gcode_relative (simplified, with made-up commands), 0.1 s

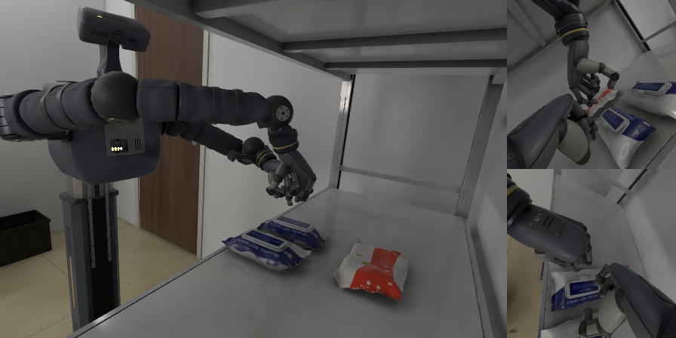R 609 118 101, -14 -19 -97, 57 79 -24, 28, tips 16 17 107, 16 77 107, 6 44 74, -10 40 67, -21 39 60. L 588 183 80, 49 -15 -86, -82 25 -51, 0, tips 21 -44 80, 17 -48 125, 6 -44 74, -10 -40 66, -22 -39 60. Camera 896 -475 328, -54 81 -22, 82 56 7

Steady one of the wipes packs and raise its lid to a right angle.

T1 G91 G1 X-0.2 Y4.6 Z-3.0 A0.0 B0.0 C0.0 S27.6
T2 G91 G1 X2.6 Y-2.1 Z-3.8
